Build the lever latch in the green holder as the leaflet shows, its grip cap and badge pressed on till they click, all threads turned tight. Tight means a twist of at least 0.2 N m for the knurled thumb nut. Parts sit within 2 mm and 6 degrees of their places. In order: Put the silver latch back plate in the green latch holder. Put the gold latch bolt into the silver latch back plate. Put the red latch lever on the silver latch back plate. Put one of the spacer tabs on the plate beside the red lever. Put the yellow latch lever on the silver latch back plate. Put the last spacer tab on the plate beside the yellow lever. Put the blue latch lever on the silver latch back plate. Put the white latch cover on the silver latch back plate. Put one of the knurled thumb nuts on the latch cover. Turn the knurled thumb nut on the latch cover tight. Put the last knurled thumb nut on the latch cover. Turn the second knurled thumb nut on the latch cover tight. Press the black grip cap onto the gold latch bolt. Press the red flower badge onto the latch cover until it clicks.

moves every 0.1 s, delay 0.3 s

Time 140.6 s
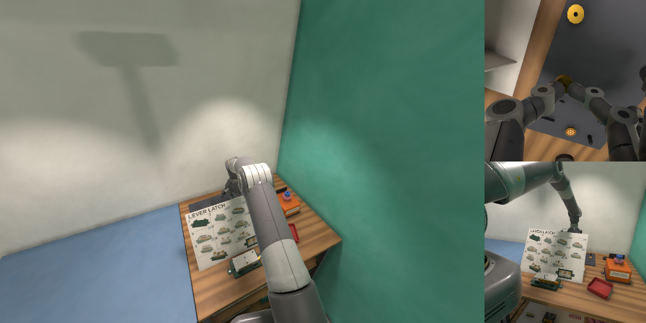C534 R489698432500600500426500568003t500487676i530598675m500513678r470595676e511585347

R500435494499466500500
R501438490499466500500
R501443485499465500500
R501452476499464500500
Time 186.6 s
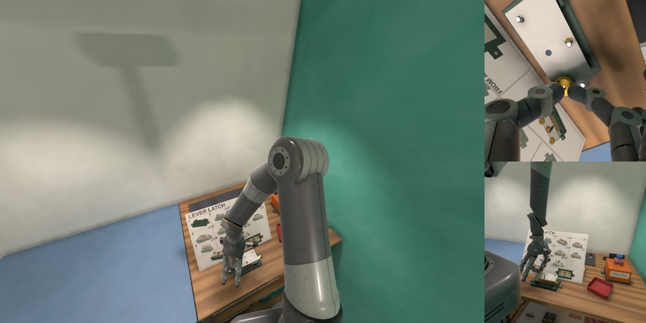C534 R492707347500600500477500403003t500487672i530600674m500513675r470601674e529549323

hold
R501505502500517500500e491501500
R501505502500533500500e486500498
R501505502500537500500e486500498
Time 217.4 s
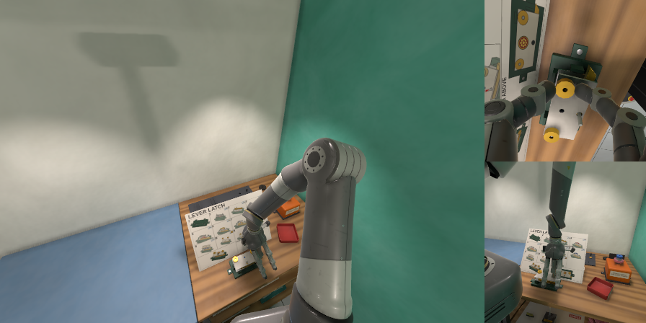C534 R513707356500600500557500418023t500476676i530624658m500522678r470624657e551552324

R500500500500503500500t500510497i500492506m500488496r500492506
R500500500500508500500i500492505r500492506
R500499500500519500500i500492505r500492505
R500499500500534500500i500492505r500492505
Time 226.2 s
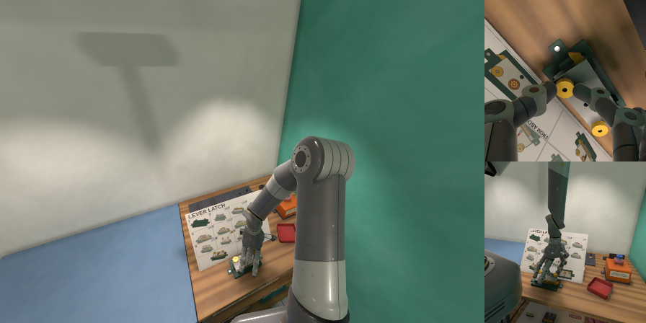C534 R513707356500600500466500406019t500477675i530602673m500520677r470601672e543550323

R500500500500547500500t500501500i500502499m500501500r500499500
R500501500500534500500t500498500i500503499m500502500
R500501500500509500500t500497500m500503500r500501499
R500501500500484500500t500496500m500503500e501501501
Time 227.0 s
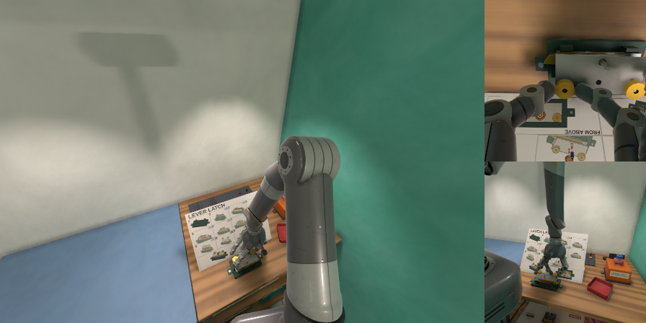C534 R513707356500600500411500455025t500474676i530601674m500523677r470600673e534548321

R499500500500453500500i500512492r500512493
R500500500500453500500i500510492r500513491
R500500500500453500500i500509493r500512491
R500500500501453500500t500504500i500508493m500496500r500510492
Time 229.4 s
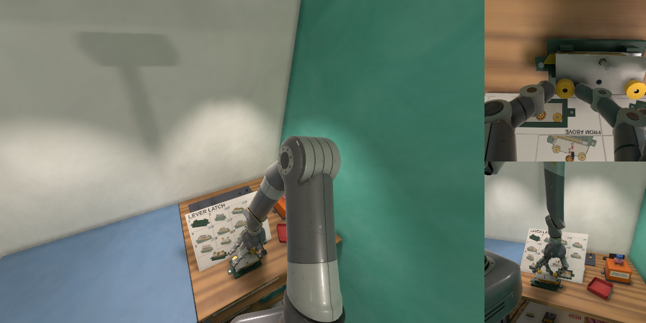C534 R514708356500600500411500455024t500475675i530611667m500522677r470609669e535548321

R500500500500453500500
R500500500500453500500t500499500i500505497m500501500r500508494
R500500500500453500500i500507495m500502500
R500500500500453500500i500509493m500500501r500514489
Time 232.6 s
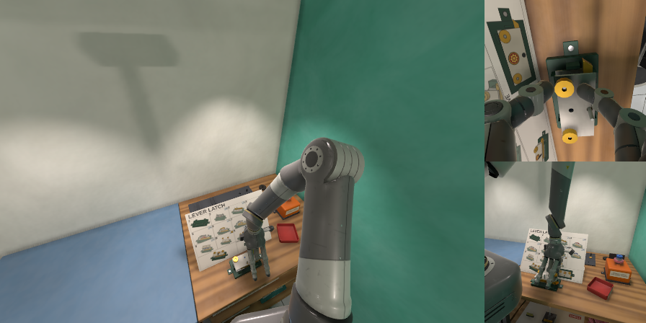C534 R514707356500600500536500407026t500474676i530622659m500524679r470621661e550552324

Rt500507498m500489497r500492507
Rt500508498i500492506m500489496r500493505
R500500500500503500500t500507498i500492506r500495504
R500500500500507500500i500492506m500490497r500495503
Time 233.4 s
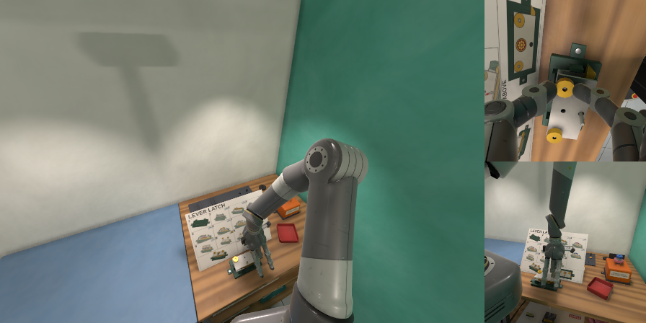C534 R513707356500600500549500413019t500478675i530611668m500520678r470609669e552553325

R500500499500547500500i500503498m500494498r500499500e481494496
R500500499500547500500i500505496r500499500
R500500499500547500500t500503499i500505497m500495499r500498501
R501500500500547500500i500503498m500496499r500499500
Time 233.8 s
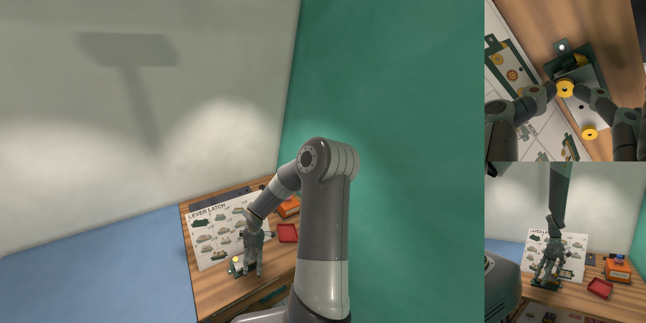C534 R513707356500600500484500401019t500477676i530605672m500520678r470604672e546551324

R501500499500547500500t500502499i500501500m500498499r500501500
R500500500500546500500t500501500i500497502m500500499
R500500500500533500500t500498500i500497502m500501500
R500500500500509500500t500497500m500502500
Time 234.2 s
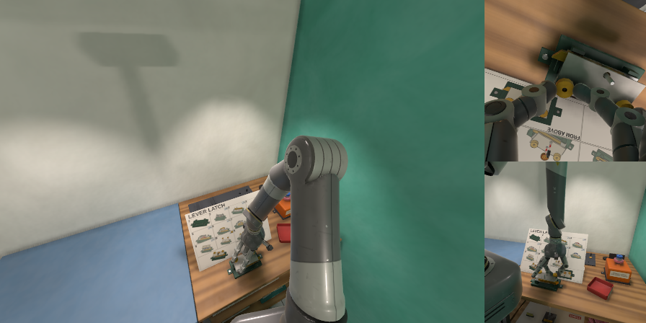C534 R513707356500600500421500438020t500477676i530611668m500520678r470604672e539549322

R500500499500485500500t500495500m500504500
R500501500500465500500m500503500
R500500500500455500500t500498500i500505496m500503500r500506496
R500500500500453500500i500513491r500512492
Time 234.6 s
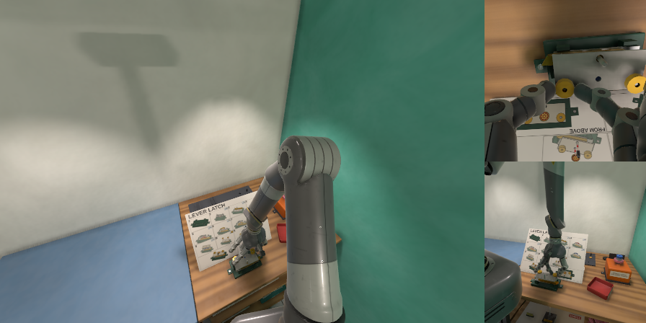C534 R514707356500600500406500467023t500475676i530606672m500522678r470605672e535548321

R500500500500453500500r500512491
R500500501500452500500i500511492r500512491
R500500501500453500500i500505496r500509492
R500500500500453500500i500505496r500507494
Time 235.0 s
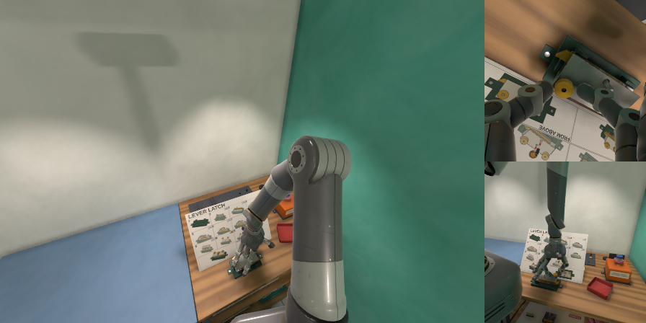C534 R513707356500600500447500415029t500472676i530610669m500525678r470612667e541549322

R500500500500453500500t500505500i500508493m500496500r500505496
R500500499500454500500
R500500500500467500500m500496500
R500500500500491500500t500502499m500497499r500499501
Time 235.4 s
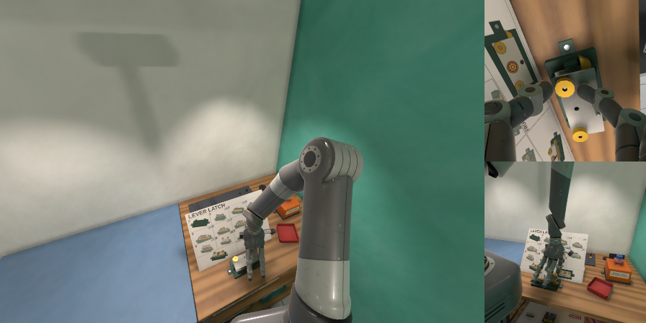C534 R513707356500600500519500402029t500472676i530617664m500525678r470623659e548552324

R500500500500516500500t500505498i500500499m500493498r500497503
R500500499500535500500t500508497i500496503m500489496r500492506
R500500500500544500500t500508497i500492506m500488496r500491507e481493497
R500500500500547500500i500493505r500489508
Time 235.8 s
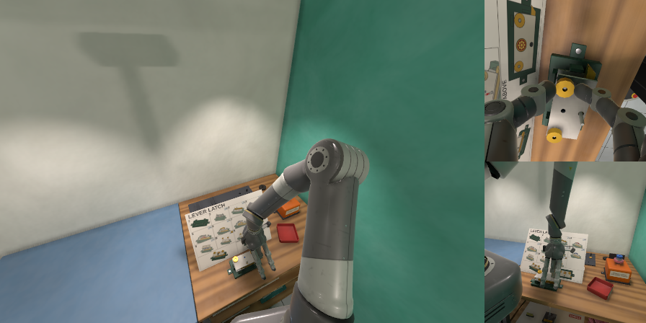C534 R513707356500600500550500413022t500476676i530622660m500521678r470625657e553553325

R500500500500548500500t500509497i500496503r500494504
R500500500500547500500t500508498i500499500r500498501
R500500500500547500500i500501499r500501499
R500500499500547500500i500501499
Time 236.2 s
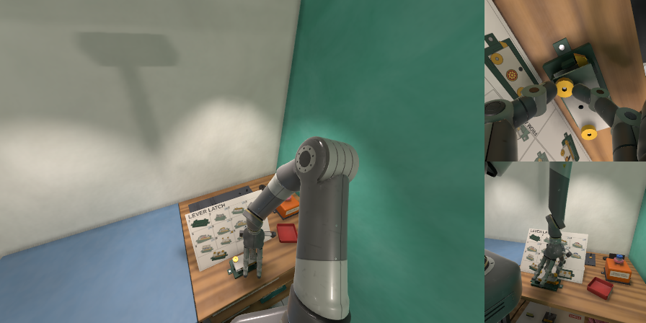C534 R514707356500600500484500401018t500478675i530608670m500519677r470609669e546551323

R500500499500547500500t500504499i500503498m500495499r500503498
R500500500500547500500t500500499i500503498m500501500r500501499
R500500500500533499500t500499500m500502500
R500500499500509500500t500497500m500503500
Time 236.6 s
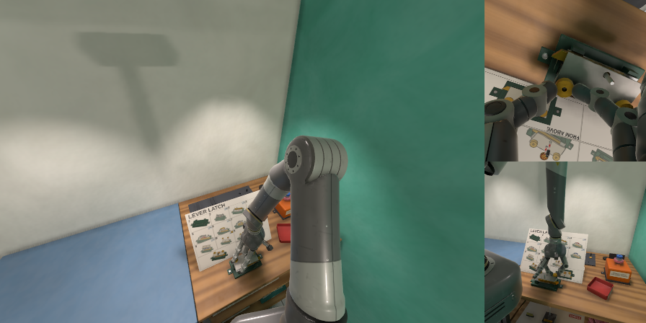C534 R513707356500600500422500438018t500478675i530604673m500518677r470604673e539549322

R500500499500485500500t500497500r500505497
R501501500500465500500i500505497m500502500r500507496
R500501501500455500500i500509494m500502500r500509494
R500500500500453500500t500499500i500512492m500502500r500516489
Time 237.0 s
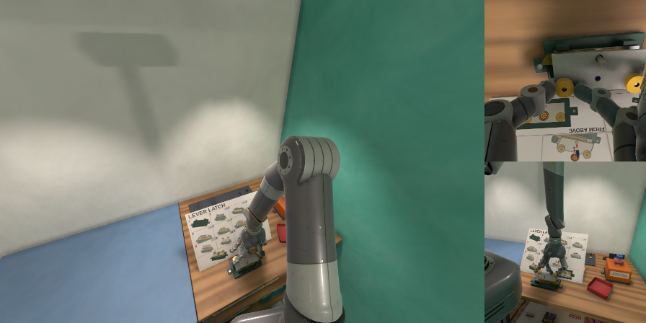C534 R514707356500600500406500467022t500476675i530603673m500521677r470599676e534548321

R501500499500453499500t500499500i500508494r500514490
R500500500500452500500i500508494r500511492
R500500501500453500500t500499500i500508493m500501500r500507495
R500500501500453500500i500509493r500507494
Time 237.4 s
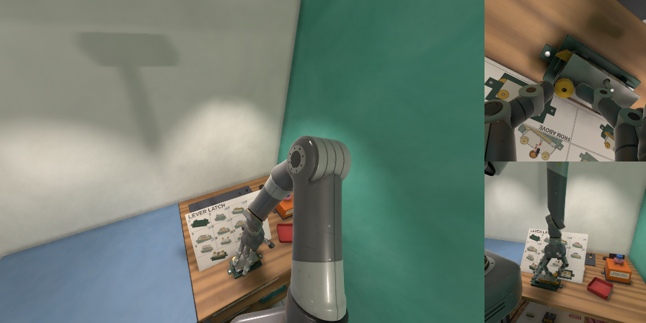C534 R513707356500600500447500415026t500474675i530612668m500523677r470609670e540549322

R500500500500453500500t500504501i500507494m500497501r500508493
R500500500500453500500
R500500500500467500500t500504500m500496500r500504496
R500500500500491500500t500503499i500501499m500496499r500502498
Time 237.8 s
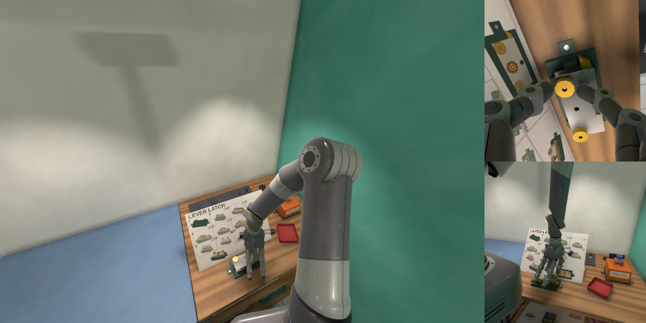C534 R513707356500600500519500402028t500473675i530619662m500524677r470620662e548552324

R500500499500515500500t500505498i500497502m500492497r500498501
R500500499500535500500t500506498i500492507m500492497r500494505
R500500500500545500500t500506498m500491497r500492506
R500500500500548500500t500507498i500492506r500493505
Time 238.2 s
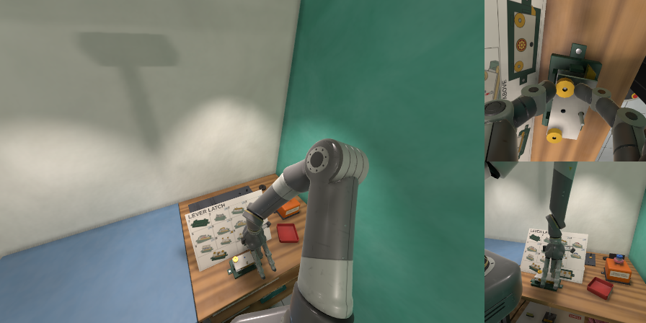C534 R513708356500600500550500413021t500477676i530624658m500521678r470622660e553553325

R500500500500548500500i500492506r500495503
R500500500500547500500i500492506r500499501
R500499500500546500500i500492505
R500500499500547500500t500506498m500493498r500503498
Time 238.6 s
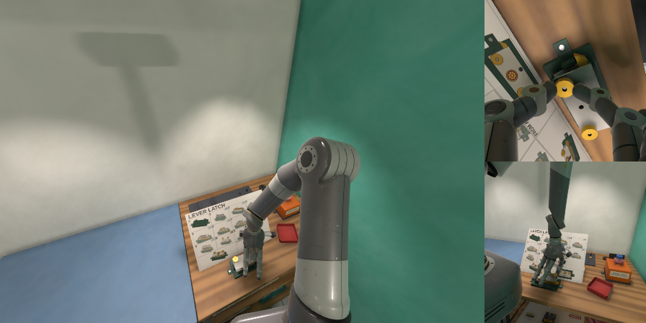C534 R513708356500600500483500401019t500477676i530615665m500519677r470608670e547551324

R500500499500547500500t500503499i500499500m500496499r500501500
R500500499500547500500t500499500i500506496m500499500r500498501
R501500499500534500500t500498500i500506497m500502500
R500500499500509500500t500497500m500503500r500499501
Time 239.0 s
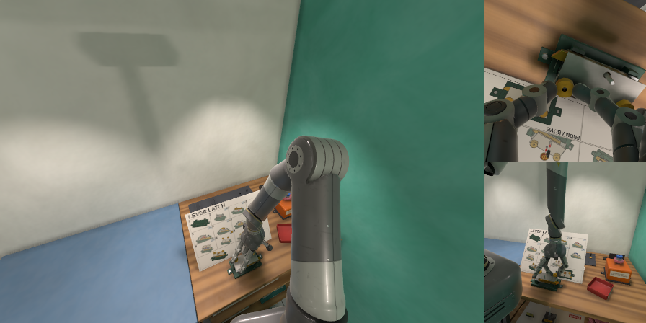C534 R513707356500600500422500438018t500478676i530606671m500519677r470607671e540549322

R500500500499484500500t500497500m500503500
R500500500499465500500t500497500i500501500r500501499
R500500501500455500500i500502498m500502500r500503498e511502502
R500500500500453500500i500507495m500502500r500511492
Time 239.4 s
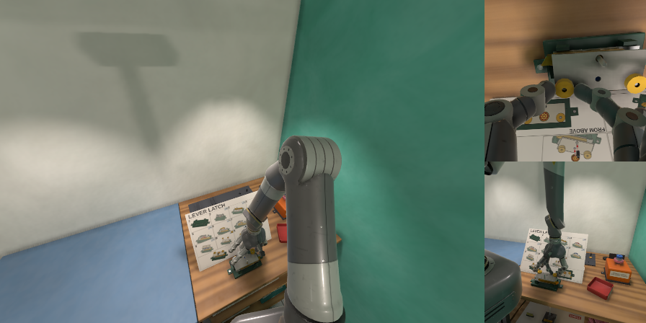C534 R513707356500600500406500467023t500475676i530612667m500522677r470605672e535548321

R500500500500453500500i500508493r500513491
R501500500500453500500i500511491r500512491
R500500500500453500500m500501500r500509492
R500500500500453500500i500508493r500506494
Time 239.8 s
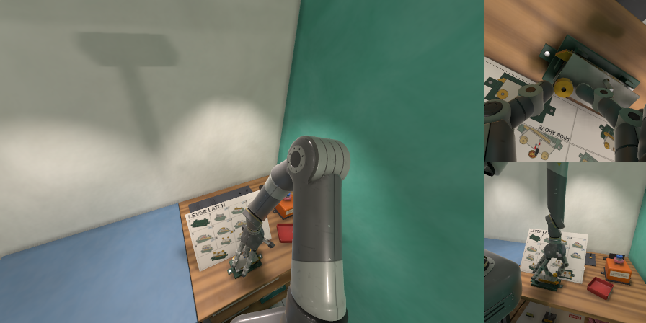C534 R513707356500600500447500415028t500473676i530613667m500524678r470611668e541549322

R500500501500453500500t500505500i500507494m500496500r500505495
R500500500500453500500
R500500500500464501500
R500500500500484500500t500502499m500497499r500500501
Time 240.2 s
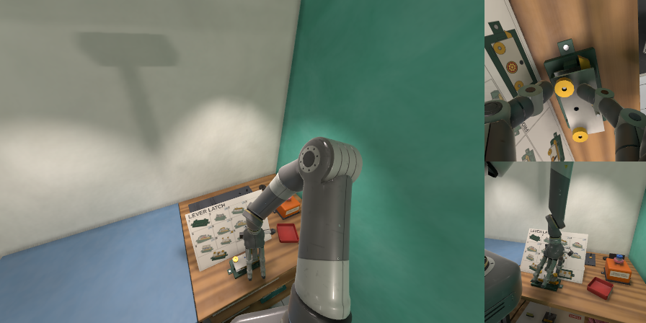C534 R514707356501600500519500402029t500473676i530619662m500525678r470622659e548551324

R500500500500497500500t500505498i500498501m500493498r500497503
Rt500508497i500494505m500488496r500493506
Rt500508497i500490508m500487495r500493506
R500500499500503500500t500509497i500492506m500487495r500492506
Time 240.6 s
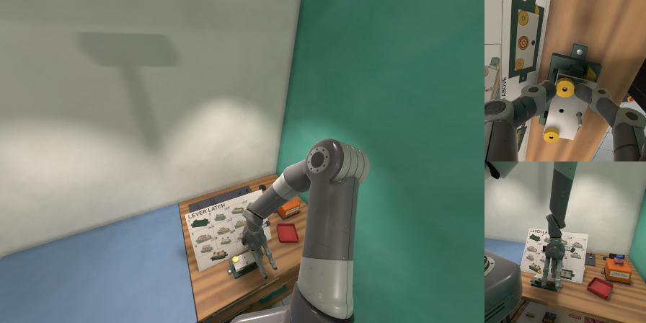C534 R513707356500600500558500418021t500477676i530624658m500521678r470625657e553553325

R500500500500508500500t500507498i500495504m500490497r500492506
R500500500500519500500t500504499i500500499m500496499r500492506
R500500500500534500500i500504497r500492505
R500501500500544500500i500505496r500495503
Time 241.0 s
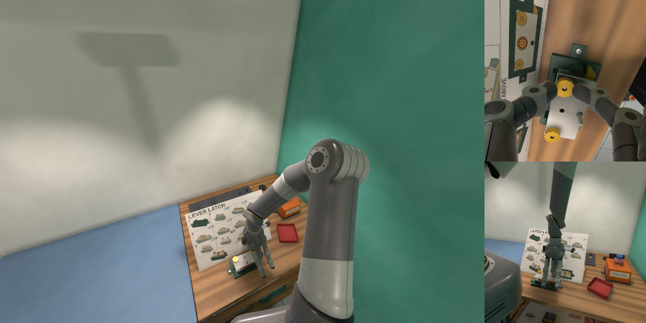C534 R513707356500600500555500416017t500478675i530610669m500519677r470616664e553553324

R500501500500547500500i500499500r500498501
R500501499500547500500i500498501
R500501500500547500500i500497502
R500500500500547500500i500498501
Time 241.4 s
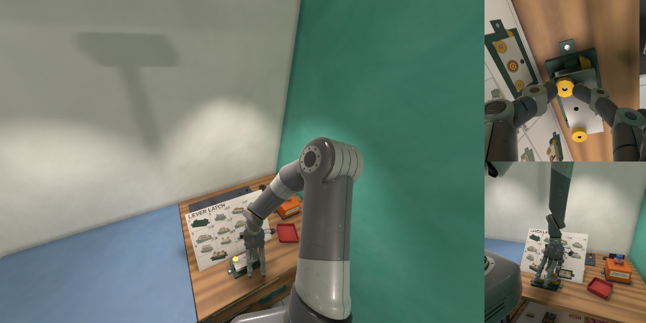C534 R513707356500600500493500400018t500478675i530612667m500519677r470607670e547551323

R500500499500547500500
R500501499500547500500t500502500i500499500m500498500
R500501500500547500500t500499500i500502499m500501500
R500501500499534500500t500498500m500502500
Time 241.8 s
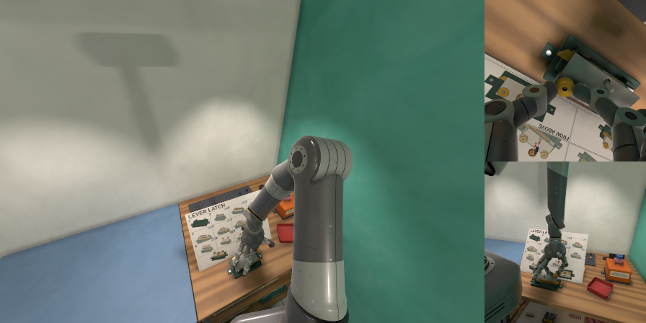C534 R513707356500600500435500424018t500478675i530609669m500519677r470608670e541549322

R500501500499509500500t500497500m500503500
R501501499500485500500t500497500m500503500
R500500499500465500500
R500500500500455500500t500498500i500503498r500504498
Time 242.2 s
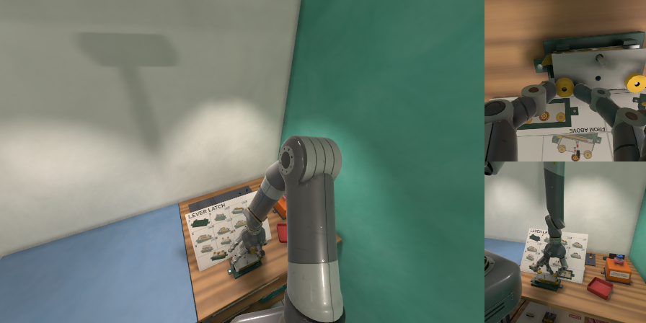C534 R513707356500600500404500471021t500476675i530611668m500521677r470608670e535548321

R500500501500453500500i500506496m500502500r500507495
R500500501500453500500t500499500m500501500
R500500500500453500500i500505496r500506495
R500500500500453500500t500499500i500506495m500501500r500508494
